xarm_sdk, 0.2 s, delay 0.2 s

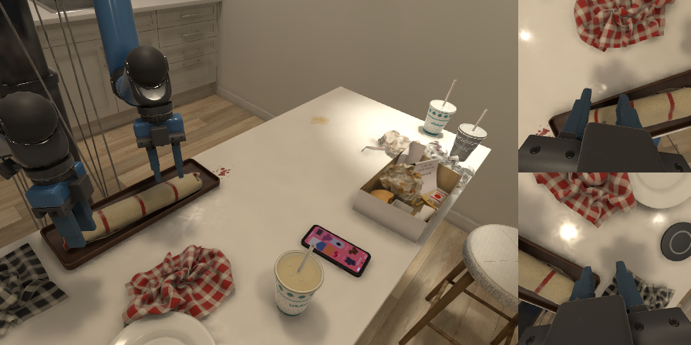R 574 -141 1067, 20 2 -98, 67 -74 12, 32. L 552 62 1086, 28 -6 -96, -50 -86 -9, 37. Base. Camera 1054 -240 1560, -50 60 -63, 72 69 9
right.set_servo_cartesian([574.2, -141.2, 1067.2, 173.3, -9.3, 43.3])
right.set_gripper_position(289)
left.set_servo_cartesian([551.9, 62.2, 1086.5, -174.6, -15.7, -31.3])
left.set_gripper_position(330)
base.move(0.0, 0.0, 0.0)

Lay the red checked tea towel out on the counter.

right.set_servo_cartesian([600.2, -125.9, 1033.5, 173.9, -3.6, 55.9])
left.set_servo_cartesian([551.8, 61.4, 1086.6, -174.6, -15.7, -31.4])
base.move(0.0, -0.1, 0.0)
